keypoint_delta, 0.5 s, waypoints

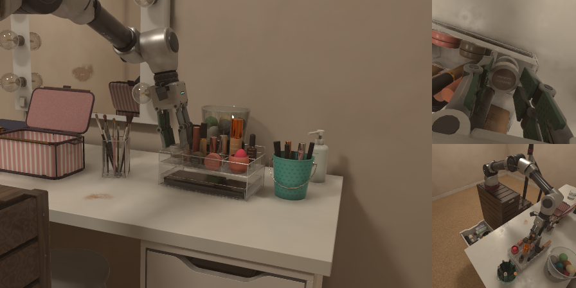R -93 221 1087, 20 98 -5, -89 21 40, 41. Camera 346, 1 21 98, 100 -5 0

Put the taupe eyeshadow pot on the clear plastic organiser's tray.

R500514500494501503506499497
